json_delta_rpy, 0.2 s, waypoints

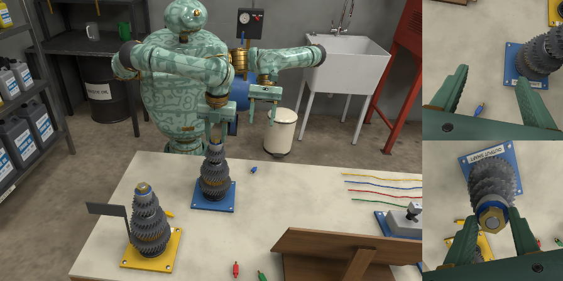R 556 44 1038, 1 0 -100, 36 93 0, 37. L 498 214 1044, 59 -25 -77, -39 -92 -1, 58. Base. Camera 1275 -118 1534, -81 16 -57, 19 98 1

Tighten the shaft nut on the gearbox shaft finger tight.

{"right": {"position": {"x": 0.0, "y": 0.1, "z": 0.1}, "rotation": {"roll": 0.0, "pitch": 0.0, "yaw": -0.1}, "grip": 0.00}}
